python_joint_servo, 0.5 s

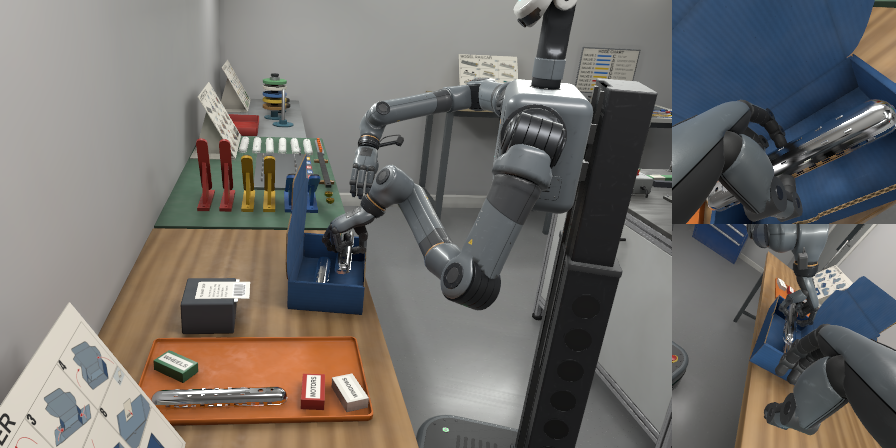R joints 38 82 -47 113 125 -58 -69, 471 -215 153, 0 14 -99, -3 99 14, 35, tips 17 21 124, 26 72 125, 6 72 124, -15 72 121. L joints 12 27 -52 122 -9 -96 75, 459 83 88, -1 -1 -100, -95 -32 1, 18, tips 17 -22 108, 26 -68 109, 6 -45 64, -14 -43 56. Torso joints 703. Base. Camera 173 1364 693, 22 -90 -37, -97 -26 5
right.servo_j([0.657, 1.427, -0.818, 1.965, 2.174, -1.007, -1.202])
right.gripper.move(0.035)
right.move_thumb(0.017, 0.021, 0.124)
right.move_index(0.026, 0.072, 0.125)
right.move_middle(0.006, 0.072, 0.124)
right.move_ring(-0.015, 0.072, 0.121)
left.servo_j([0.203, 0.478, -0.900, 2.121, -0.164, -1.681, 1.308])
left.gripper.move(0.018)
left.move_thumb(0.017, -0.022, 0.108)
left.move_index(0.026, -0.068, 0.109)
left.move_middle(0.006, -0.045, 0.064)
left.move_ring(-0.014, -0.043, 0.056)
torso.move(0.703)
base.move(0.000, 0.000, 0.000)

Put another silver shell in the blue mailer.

right.servo_j([0.657, 1.427, -0.818, 1.966, 2.174, -1.007, -1.202])
left.servo_j([0.157, 0.491, -0.960, 1.955, -0.222, -1.488, 1.396])
left.gripper.move(0.003)
left.move_thumb(0.018, -0.027, 0.105)
left.move_index(0.025, -0.056, 0.105)
left.move_ring(-0.013, -0.043, 0.056)
